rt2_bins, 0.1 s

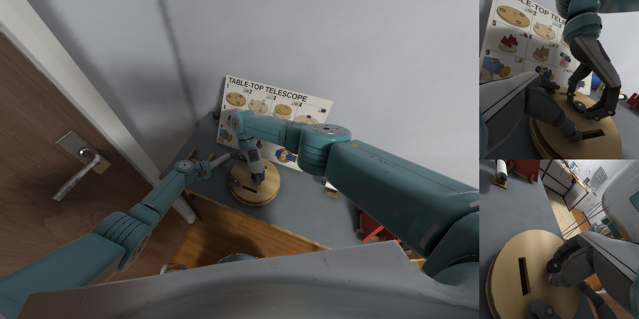R 443 -109 60, 0 1 -100, -98 -20 0, 34, tips 16 22 125, 23 71 125, 6 71 125. L 466 -65 57, -38 -81 -45, -88 46 -8, 96, tips 17 9 122, 24 -106 124, 6 -106 125. Base. Camera 129 -9 654, 55 -7 -83, -13 -99 0

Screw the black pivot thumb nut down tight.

0 128 127 128 128 128 129 165 128 128 128 128 128 128 128 128 128 128 128 128 128 128 128 0 128 128 128 128 128 128 128 128 128 128 128 128
